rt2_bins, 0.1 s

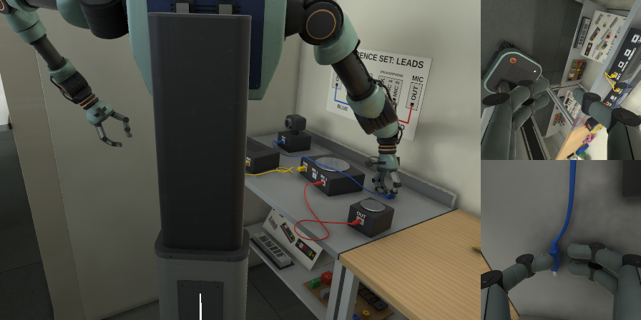R 356 -594 13, -29 -8 -96, 92 26 -30, 15, tips 0 -16 129, 12 15 130, -12 16 130. L 374 346 178, 13 -57 -81, 59 -62 52, 30, tips 0 24 146, 12 -23 147, -12 -23 147. Base. Camera -798 -96 608, 92 2 -39, 4 -100 3

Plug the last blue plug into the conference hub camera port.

0 127 128 129 128 128 128 223 128 128 128 128 128 128 128 128 128 128 128 128 128 128 128 194 128 128 128 128 128 128 128 128 128 128 128 128
